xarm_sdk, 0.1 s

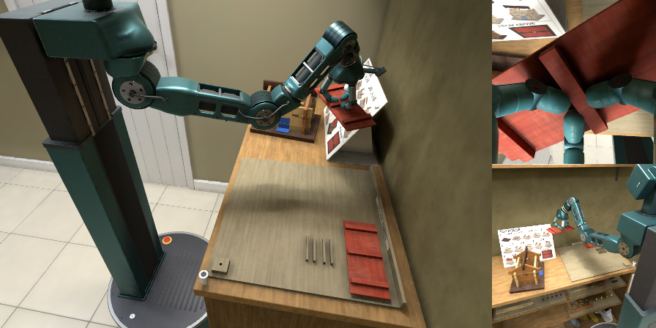R 630 210 271, 3 15 -99, -58 -80 -14, 14, tips 0 -13 133, 18 10 136, -11 7 134. Base. Camera 481 -676 704, -13 77 -62, 99 17 0
arm.set_servo_cartesian([629.7, 209.6, 271.1, -172.1, 3.4, -35.7])
arm.set_gripper_position(82)
arm.move_thumb(0.0, -13.0, 133.4)
arm.move_index(17.6, 10.1, 136.1)
arm.move_middle(-11.3, 6.5, 134.0)
base.move(0.0, 0.0, 0.0)

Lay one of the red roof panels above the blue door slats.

arm.set_servo_cartesian([597.5, 251.6, 266.2, -168.2, 3.5, -25.4])
arm.set_gripper_position(1)
arm.move_thumb(0.0, -8.7, 130.1)
arm.move_index(3.0, 1.8, 125.7)
arm.move_middle(-2.5, 1.2, 126.5)
base.move(0.1, 0.0, 0.0)
